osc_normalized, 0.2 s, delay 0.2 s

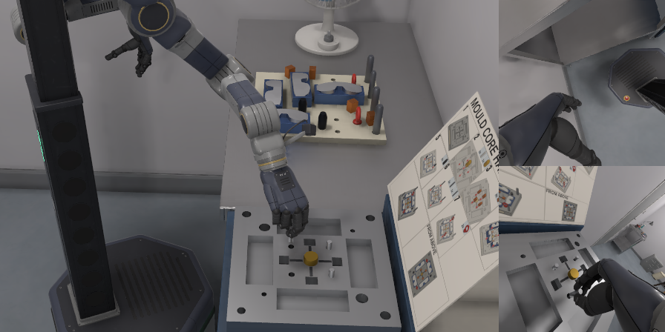R 252 -596 102, 0 -3 -100, 8 -100 3, 2, tips 15 37 124, 24 55 125, 6 53 125, -10 43 56, -22 41 51. L 116 257 63, -67 14 -73, -75 -9 66, 96, tips 15 12 123, 21 -106 124, 4 -106 125, -13 -107 122, -28 -104 102. Base. Camera -243 -1524 1087, 31 72 -62, 92 -39 1

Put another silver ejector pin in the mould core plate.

[0.000, -0.005, -0.021, 0.029, 0.015, 0.000, 1.00, 0.000, 0.000, 0.000, 0.000, 0.000, 0.000, 0.000, 0.000, 0.000, 0.000, 0.000, 0.000, 0.000, 0.000, 0.000, 0.000, 0.002, -0.001, 0.000, 0.000, 0.000, -1.00, 0.000, 0.000, 0.000, 0.000, 0.000, 0.000, 0.000, 0.000, 0.000, 0.000, 0.000, 0.000, 0.000, 0.000, 0.000, 0.000, 0.000, 0.000]
